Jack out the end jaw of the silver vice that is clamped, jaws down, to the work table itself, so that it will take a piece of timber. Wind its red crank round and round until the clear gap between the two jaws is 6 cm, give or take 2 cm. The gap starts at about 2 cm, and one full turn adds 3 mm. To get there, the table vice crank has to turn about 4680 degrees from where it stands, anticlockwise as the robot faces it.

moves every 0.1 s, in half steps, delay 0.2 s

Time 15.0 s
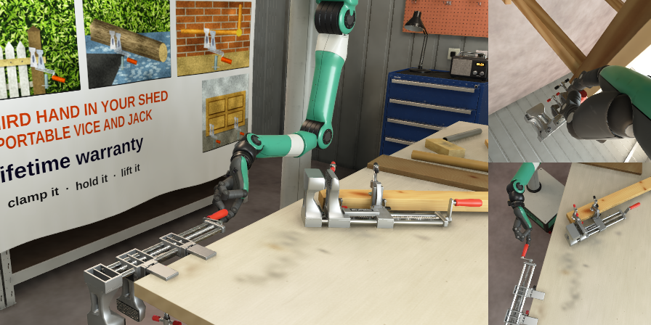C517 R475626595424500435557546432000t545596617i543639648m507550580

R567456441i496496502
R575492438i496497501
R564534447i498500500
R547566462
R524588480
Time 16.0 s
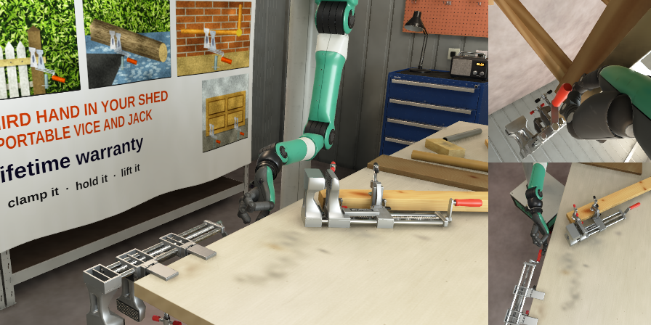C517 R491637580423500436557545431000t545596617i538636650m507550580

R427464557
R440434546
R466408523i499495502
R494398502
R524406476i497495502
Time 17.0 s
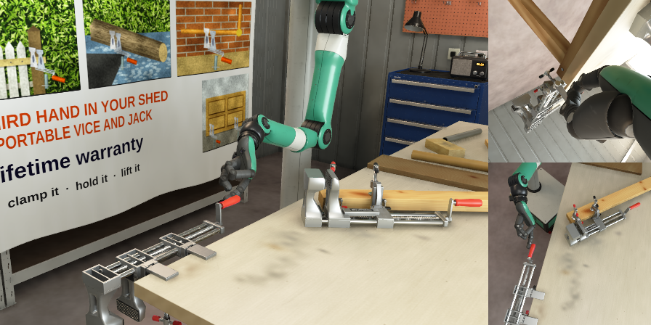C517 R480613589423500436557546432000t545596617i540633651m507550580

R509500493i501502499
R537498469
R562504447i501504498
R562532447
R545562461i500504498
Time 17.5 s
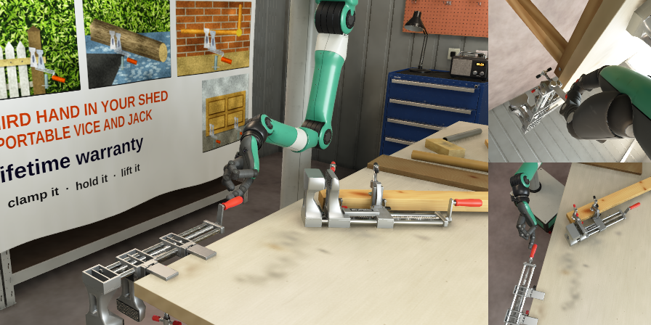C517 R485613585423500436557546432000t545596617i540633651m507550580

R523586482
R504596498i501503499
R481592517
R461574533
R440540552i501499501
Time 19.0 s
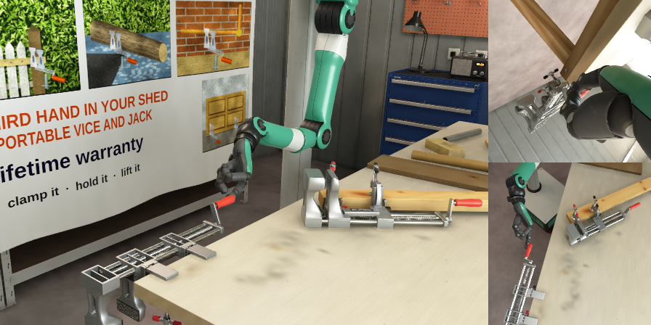C517 R479615589423500436557546432000t545596617i541633651m507550580

R547564462
R526588480i501503499
R504596498i501504499
R481590517i502504498
R461574533i502503498
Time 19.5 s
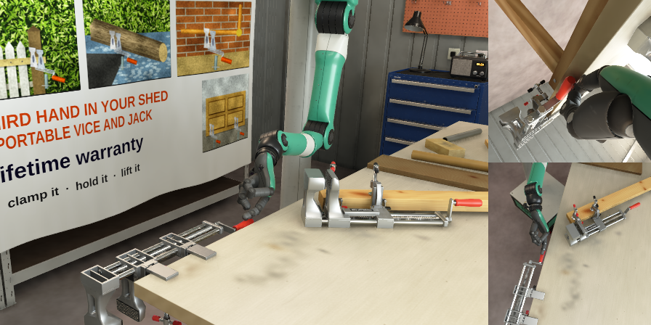C517 R493625577423500436557545431000t545596617i538633651m507550580

R440540550i503502499
R427504561
R427464557
R442432544i500495502
R466408523
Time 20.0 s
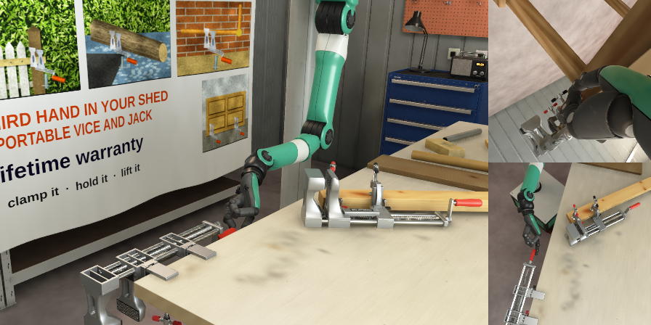C517 R481640587423500436557545432000t545596617i541641648m507550580

R494398502i498494502
R524404476i497495502
R548420456i496495502
R567454441
R575490436i496499500
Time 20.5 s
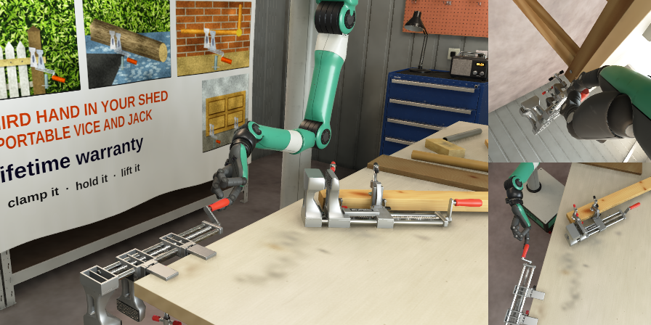C517 R477617590423500436557546432000t545596617i543635650m507550580

R564530445
R545562461i499502499
R523588482i500504499
R504598498i501504499
R483590517
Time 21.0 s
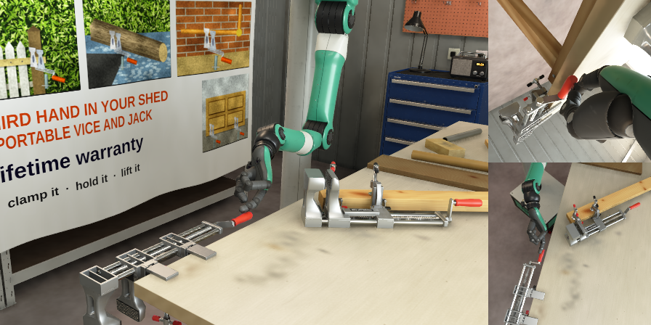C517 R492622577423500436557545431000t545596617i538632651m507550580

R461570533i502503499
R440538550i503501500
R427504559
R427466557
R442434546
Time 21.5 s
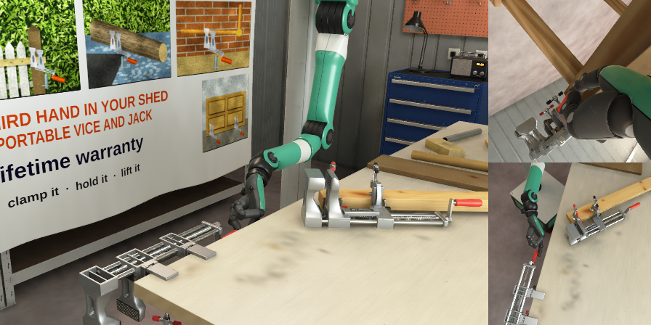C517 R483640585423500436557545431000t545596617i540640648m507550580

R466408523i499496502
R492398501i499496502
R524406476i498496502
R541424461i497497501
R530454470
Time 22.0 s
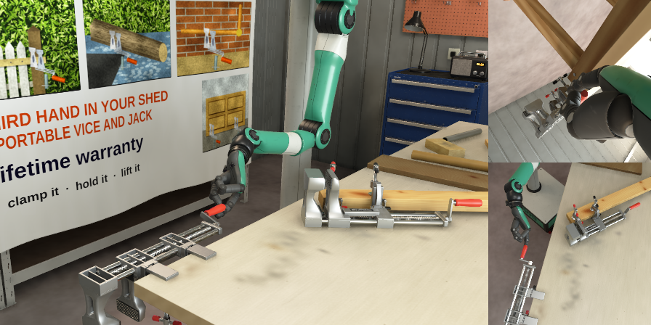C517 R473624592424500435558546432000t545596617i543639649m507550580

R513482489i496499500
Ri499500500
hold
hold
R504498494i500502499
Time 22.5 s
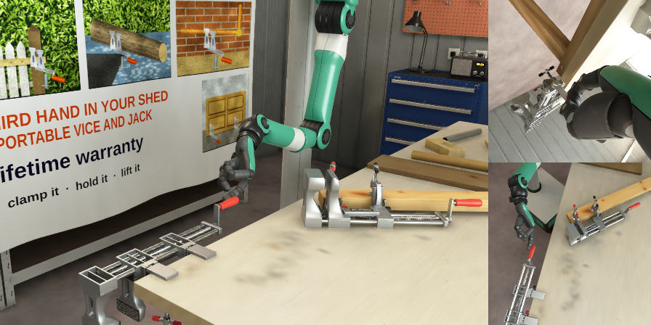C517 R479613587423500436557546432000t545596617i540634650m507550580

R532498470
R560502446
R562528447i500504498
R547560462
R526586480
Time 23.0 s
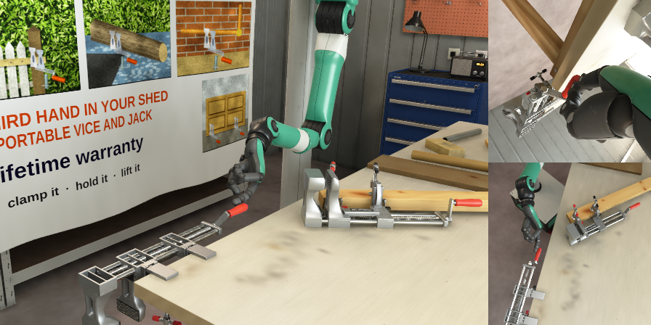C517 R487614580423500436557546432000t545596617i540635650m507550580

R506598494
R483592515i501502500
R463576531
R442542550i502500500
R427508559i501498501
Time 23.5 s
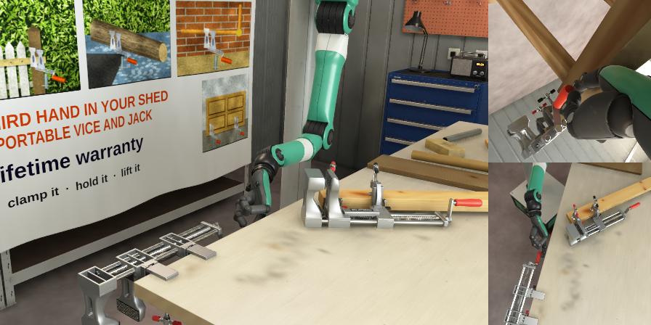C517 R488639579423500436557545431000t545596617i540639648m507550580

R427466557
R440434548i499495502
R464410527
R490398505i498494502
R520404477i497495502
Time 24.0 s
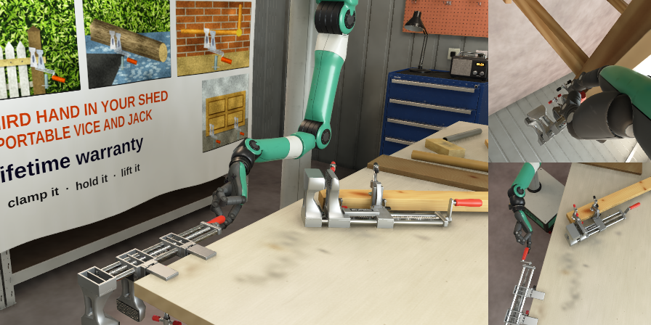C517 R473629592424500435557546432000t545596617i543639648m507550580

R545418457i497495502
R567450441i496496502
R575486436i497499501
R564528445
R547560460i499502499
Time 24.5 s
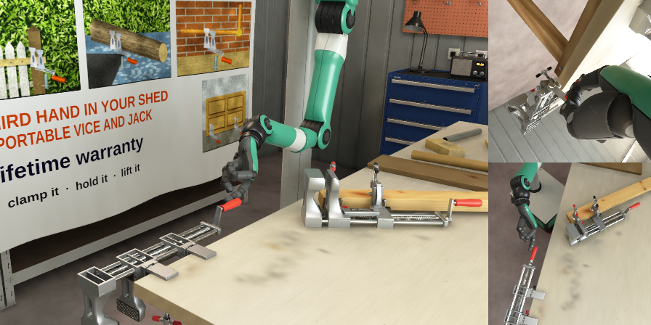C517 R483613583423500436557546432000t545596617i540631651m507550580

R526586480
R506598496
R485592515i502504498
R463576531i502505498
R442544550i503504499
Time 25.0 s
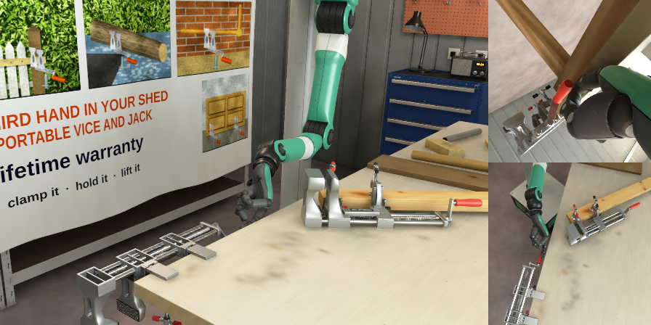C517 R490635576423500436557545431000t545596617i538633650m507550580

R427508559
R427466557
R438434547
R464410527
R490398503i498496502
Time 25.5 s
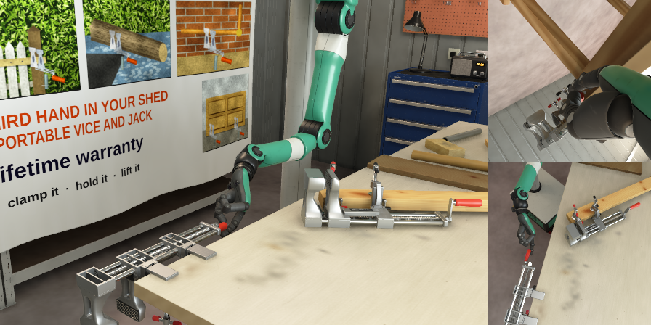C517 R474634590424500435557546432000t545596617i542641648m507550580

R520402477i497496502
R545418457
R567452441i497497501
R575486436i497499500
R566526445i497500499
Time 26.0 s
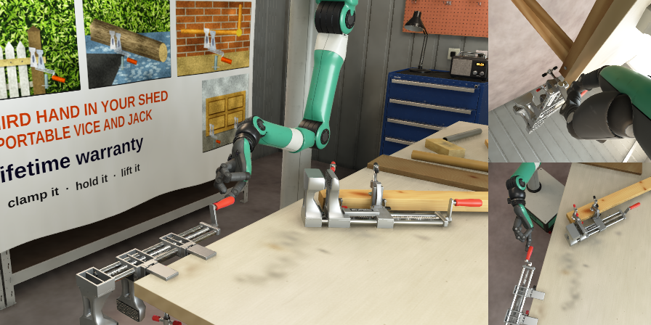C517 R480614584423500436557546432000t545596617i541634651m507550580

R549560460
R526586478i500502499
R506596496i501502499
R483592517
R463576531
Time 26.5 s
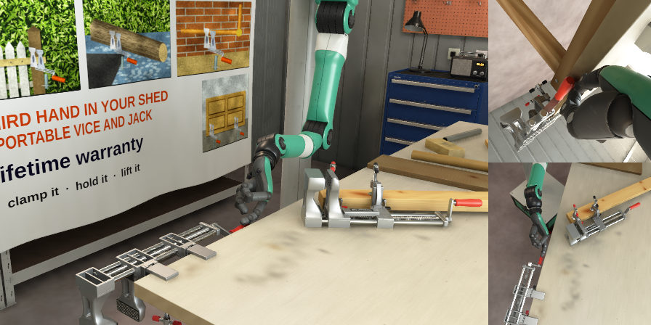C517 R491630575423500436557545431000t545596617i538634650m507550580

R442542548i502502500
R427508559i502501500
R427468559i502498501
R440434548i501496502
R464410525i499495502
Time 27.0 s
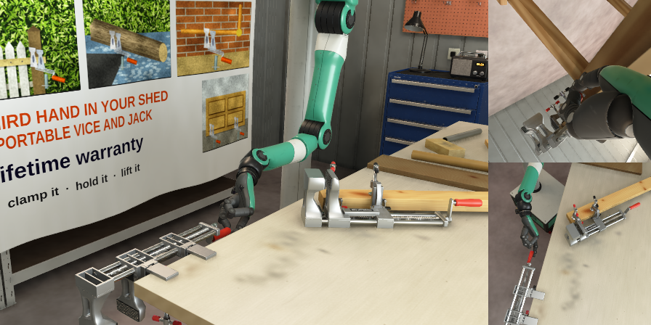C517 R478640586423500436557545432000t545596617i540639648m507550580

R490400503i498495502
R522408478i497495502
R543424461
R535456469i497498501
R513484487i497500500
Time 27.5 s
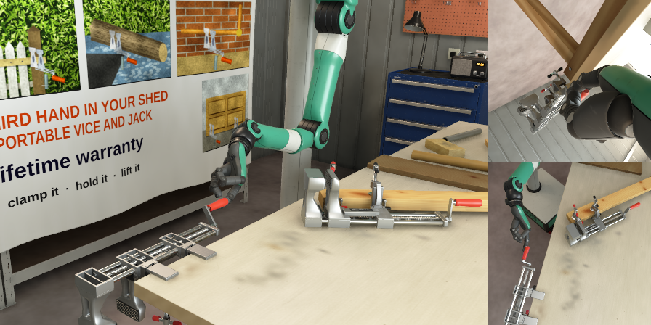C517 R476615587423500436557546432000t545596617i542634650m507550580

R502498498i499502499
Ri500502499
Ri500503499
Ri500503499
R519500483i501504499
R551498458
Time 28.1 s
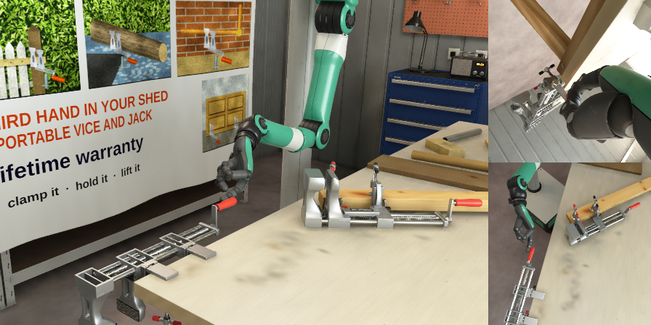C517 R477613585423500436557546432000t545596617i540634650m507550580

R564514445
R556544452i500503498
R537574469i500503498
R517594487
R494596506
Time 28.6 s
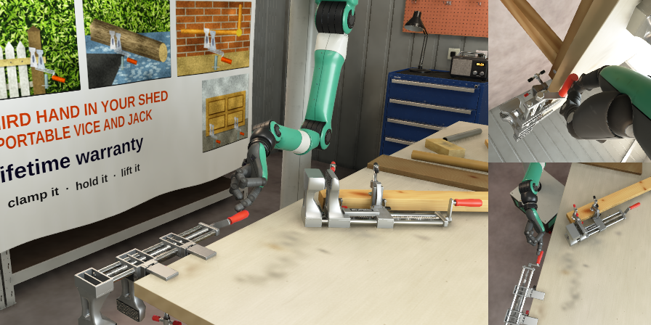C517 R488617576423500436557546431000t545596617i540635650m507550580

R474586522
R451560540
R431526557
R427488561i501499501
R434450555i500495503
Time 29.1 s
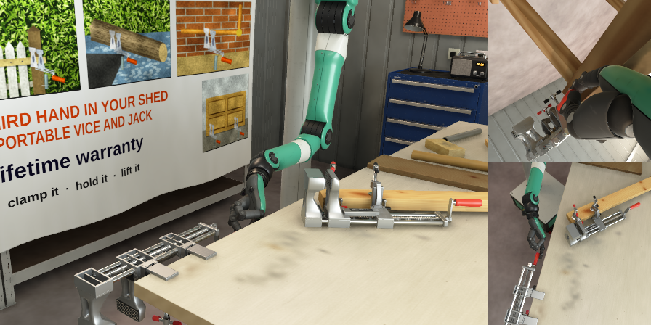C517 R483640580423500436557545431000t545596617i540641647m507550580

R453422536i499497502
R477402514i497495503
R507402490i497495502
R535410469i496493503
R556436448i496494502
